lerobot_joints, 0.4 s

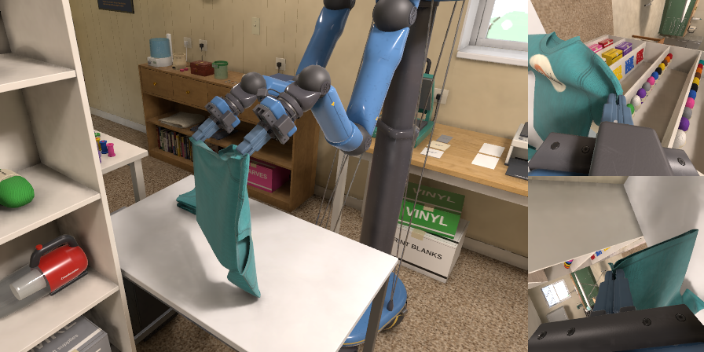R joints -45 35 75 -23 -61 -64, 640 236 370, 76 28 -58, -54 -21 -81, 4. L joints 39 18 120 15 -86 78, 551 523 453, 76 29 -58, 54 20 82, 3. Torso joints 836. Base. Camera 673 1328 823, -18 -86 -47, -98 19 2
{"right_j1.pos": -44.9, "right_j2.pos": 35.3, "right_j3.pos": 74.9, "right_j4.pos": -23.0, "right_j5.pos": -60.5, "right_j6.pos": -63.8, "right_grip.pos": 4, "left_j1.pos": 38.9, "left_j2.pos": 18.4, "left_j3.pos": 120.5, "left_j4.pos": 14.7, "left_j5.pos": -85.7, "left_j6.pos": 77.8, "left_grip.pos": 4, "t1.pos": 836.0, "forward.pos": 0.0, "left.pos": 0.0, "turn_left.pos": 0.0}

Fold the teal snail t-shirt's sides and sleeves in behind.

{"right_j1.pos": -44.1, "right_j2.pos": 39.5, "right_j3.pos": 66.8, "right_j4.pos": -16.8, "right_j5.pos": -46.6, "right_j6.pos": -71.8, "right_grip.pos": 0, "left_j1.pos": 41.0, "left_j2.pos": 14.7, "left_j3.pos": 125.9, "left_j4.pos": 9.5, "left_j5.pos": -79.5, "left_j6.pos": 82.7, "left_grip.pos": 0, "t1.pos": 836.0, "forward.pos": 0.0, "left.pos": 0.0, "turn_left.pos": 0.0}
